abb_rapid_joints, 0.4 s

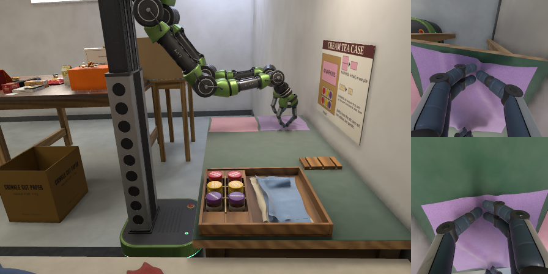R joints -15 29 68 -14 -60 -158, 691 -75 29, -2 -1 -100, -100 8 2, 0, tips 0 -3 145, 12 13 147, -12 13 147. L joints -10 29 68 -9 -59 -166, 699 134 29, -2 -1 -100, 100 3 -3, 0, tips 0 3 144, 12 -13 147, -12 -13 147. Torso joints 670. Base. Camera 365 -1432 487, -6 93 -35, 100 4 -5
T_ROB_R: MoveAbsJ [-14.8,28.9,67.8,-14.2,-59.8,-157.5], vmax, fine, tool0;
T_ROB_R: g_MoveTo 0.0;
T_ROB_R: Set_thumb [0.0,-3.2,144.7];
T_ROB_R: Set_index [11.5,12.9,146.6];
T_ROB_R: Set_middle [-11.5,13.1,146.9];
T_ROB_L: MoveAbsJ [-10.2,28.9,68.1,-9.0,-59.2,-166.0], vmax, fine, tool0;
T_ROB_L: g_MoveTo 0.0;
T_ROB_L: Set_thumb [0.0,2.8,144.1];
T_ROB_L: Set_index [11.5,-13.0,147.0];
T_ROB_L: Set_middle [-11.5,-13.0,146.6];
Set_torso [669.5];
Set_base [0.0,0.0,0.0];

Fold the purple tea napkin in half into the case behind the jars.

T_ROB_R: MoveAbsJ [-15.1,26.9,70.8,-14.2,-60.6,-157.4], vmax, fine, tool0;
T_ROB_R: g_MoveTo 44.5;
T_ROB_R: Set_thumb [0.0,-31.8,146.0];
T_ROB_R: Set_index [11.5,31.5,146.6];
T_ROB_R: Set_middle [-11.5,30.5,146.9];
T_ROB_L: MoveAbsJ [-10.4,26.3,71.9,-9.2,-59.7,-165.9], vmax, fine, tool0;
T_ROB_L: g_MoveTo 45.1;
T_ROB_L: Set_thumb [0.0,32.5,145.4];
T_ROB_L: Set_index [11.5,-31.3,146.8];
T_ROB_L: Set_middle [-11.5,-30.6,146.6];
Set_base [0.0,0.1,0.0];
